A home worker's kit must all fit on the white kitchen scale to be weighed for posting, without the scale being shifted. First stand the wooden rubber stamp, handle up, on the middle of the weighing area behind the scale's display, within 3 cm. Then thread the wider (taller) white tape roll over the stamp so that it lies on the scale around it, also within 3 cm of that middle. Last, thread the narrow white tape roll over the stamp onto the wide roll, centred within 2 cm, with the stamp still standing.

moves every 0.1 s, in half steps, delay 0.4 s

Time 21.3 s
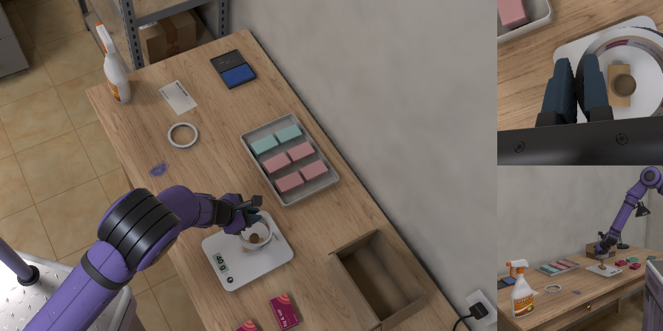C560 R517819391570567523531500405011e463696331

R496568498
R496560498500500500500
R497542499
R497530499
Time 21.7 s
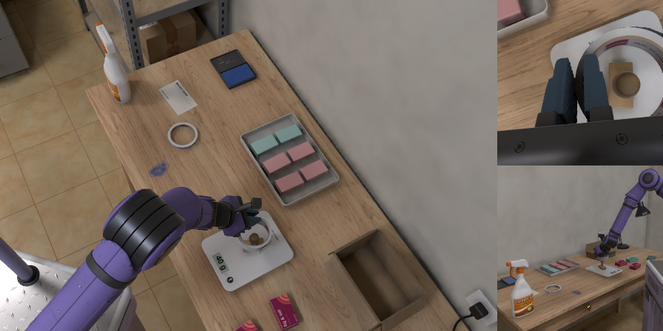C560 R517825392570567523531500405011e464699332

R497524499
R497522499
R497518499
R497508499
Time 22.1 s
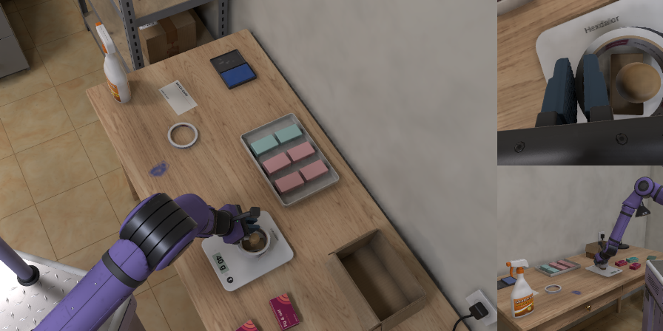C560 R517837391570567523531500405011e469710335

hold
hold
hold
R497498499500500500508
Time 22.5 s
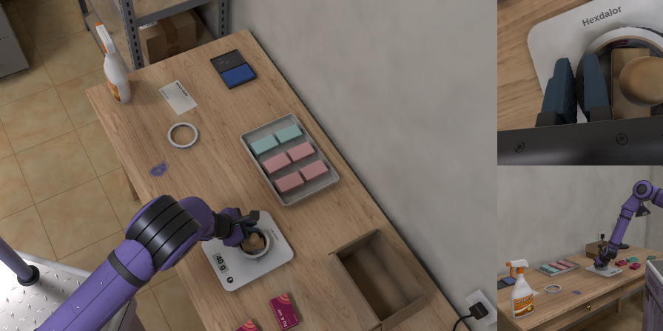C560 R517842391570567523531500405011e470714337

hold
hold
hold
hold
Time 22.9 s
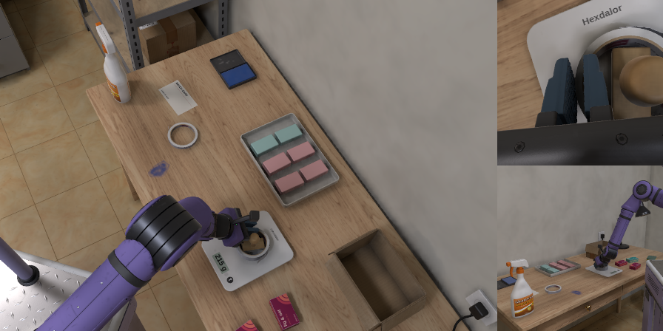C560 R517842391570567523531500405011e470715337

hold
R499498498
hold
hold
